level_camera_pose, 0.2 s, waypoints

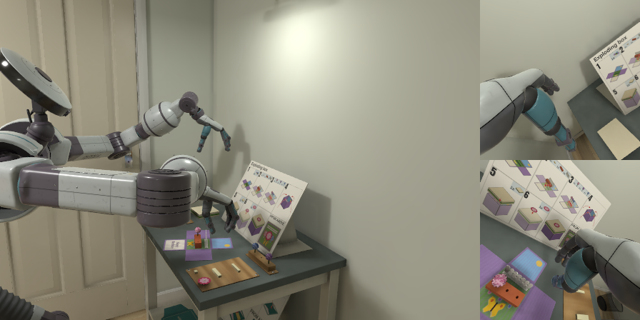R -61 507 1195, 9 99 -7, 96 -7 27, 33, tips 22 31 153, 34 85 155, 9 85 154. L -121 301 1680, 0 100 0, -93 0 -36, 119, tips 22 14 152, 30 -130 154, 6 -130 154. Base. Camera 1400, 0 21 98, 100 -2 0
R485627549509599493596493527033t500500500i500500500m500500500 L470575670500600500407500464119t500500500i500500500m500500500 B500500500

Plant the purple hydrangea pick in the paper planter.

R495627540509599495594493532033
